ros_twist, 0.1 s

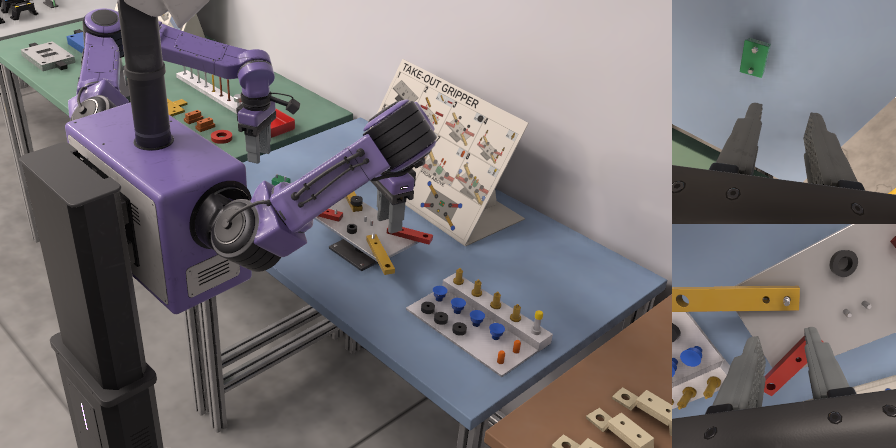R 480 -161 971, 0 1 -100, 27 96 1, 38. L 444 243 970, 1 0 -100, -91 -42 0, 40. Base. Camera -562 -1171 1938, 55 62 -56, 75 -66 1

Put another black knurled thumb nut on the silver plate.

right_twist: {linear: {x: -0.051, y: -0.195, z: -0.033}, angular: {x: -0.09, y: -0.04, z: 1.79}}
right_gripper: {position: 0.038}
left_twist: {linear: {x: 0.000, y: 0.000, z: 0.000}, angular: {x: 0.00, y: 0.00, z: 0.00}}
left_gripper: {position: 0.040}
cmd_vel: {linear: {x: 0.000, y: 0.000}, angular: {z: 0.00}}
